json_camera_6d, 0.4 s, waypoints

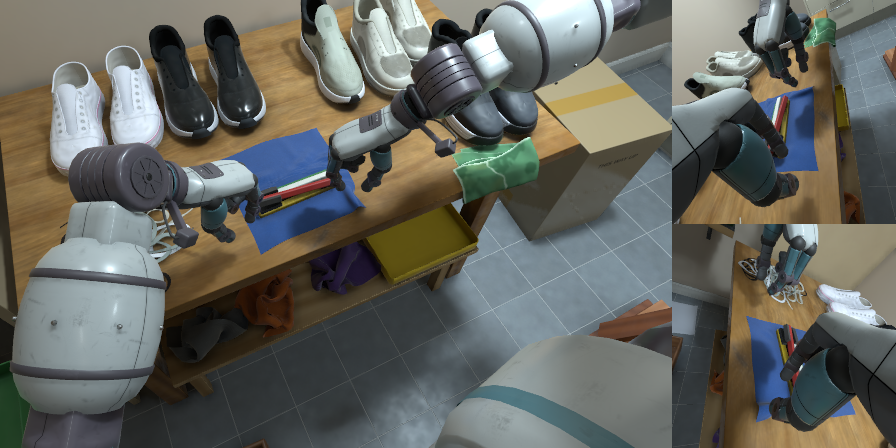R 33 -76 844, -6 56 83, -100 -5 -4, 14, tips 21 34 153, 23 83 155, 9 55 93. L -164 -1 767, 1 54 84, -62 67 -41, 14, tips 21 -34 153, 23 -82 155, 8 -55 93. Base. Camera 1495, 1 -56 -83
{"right": {"position": [0.033, -0.076, 0.844], "rotation": [-0.024, 0.828, -0.560, -0.998, -0.054, -0.038], "gripper": 0.014, "thumb": [0.021, 0.034, 0.153], "index": [0.023, 0.083, 0.155], "middle": [0.009, 0.055, 0.093]}, "left": {"position": [-0.164, -0.001, 0.767], "rotation": [0.783, 0.520, -0.341, -0.621, 0.665, -0.414], "gripper": 0.014, "thumb": [0.021, -0.034, 0.153], "index": [0.023, -0.082, 0.155], "middle": [0.008, -0.055, 0.093]}, "base": [0.000, 0.000, 0.000]}

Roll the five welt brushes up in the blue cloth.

{"right": {"position": [0.033, -0.062, 0.859], "rotation": [0.115, 0.824, -0.555, -0.991, 0.061, -0.116], "gripper": 0.014, "thumb": [0.022, 0.034, 0.153], "index": [0.023, 0.082, 0.154], "middle": [0.009, 0.054, 0.093]}, "left": {"position": [-0.137, 0.008, 0.798], "rotation": [0.683, 0.607, -0.405, -0.730, 0.583, -0.357], "gripper": 0.014, "thumb": [0.022, -0.033, 0.154], "index": [0.023, -0.082, 0.155], "middle": [0.008, -0.055, 0.092]}, "base": [0.000, 0.000, 0.000]}
